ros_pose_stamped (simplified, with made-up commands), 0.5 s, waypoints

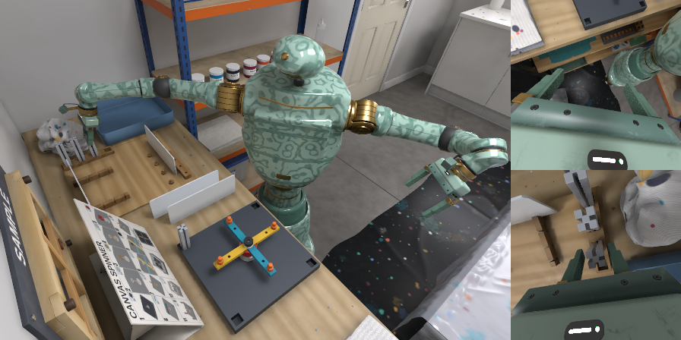R 187 -839 111, 22 -19 -96, -64 -76 1, 44. L 360 411 275, 15 -54 -83, -96 -27 1, 110. Base. Camera 1060 34 934, -72 -12 -68, -21 98 4
right_pose: {position: {x: 0.1865, y: -0.8394, z: 0.1108}, orientation: {x: 0.929, y: -0.339, z: 0.137, w: 0.053}}
right_gripper: {position: 0.0438}
left_pose: {position: {x: 0.3604, y: 0.4109, z: 0.2746}, orientation: {x: 0.763, y: -0.576, z: 0.232, w: 0.181}}
left_gripper: {position: 0.1100}
base: {forward: 0.0000, left: 0.0000, turn_left: 0.000}

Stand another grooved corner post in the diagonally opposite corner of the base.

right_pose: {position: {x: 0.1872, y: -0.8396, z: 0.1099}, orientation: {x: 0.929, y: -0.339, z: 0.136, w: 0.053}}
right_gripper: {position: 0.0178}
left_pose: {position: {x: 0.3604, y: 0.4110, z: 0.2742}, orientation: {x: 0.763, y: -0.576, z: 0.232, w: 0.181}}
base: {forward: 0.0000, left: -0.0001, turn_left: 0.000}
